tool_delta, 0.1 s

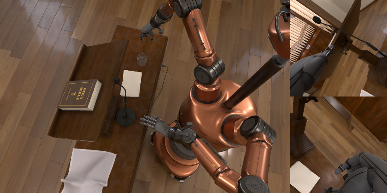R 99 1221 856, 14 96 -23, -98 17 12, 19, tips 12 17 105, 13 61 105, 5 37 62, -8 34 56. L 135 1153 297, -26 96 5, 81 25 -53, 26, tips 47 -87 62, 23 -122 80, 3 -129 86, -15 -121 81. Camera 2467, 7 93 37, 100 -7 0

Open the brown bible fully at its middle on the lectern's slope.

R504497481500500500501t500500500i500500500m500500500r500500499 L498495481500500500501t499500500i500500500m500500500r500500500
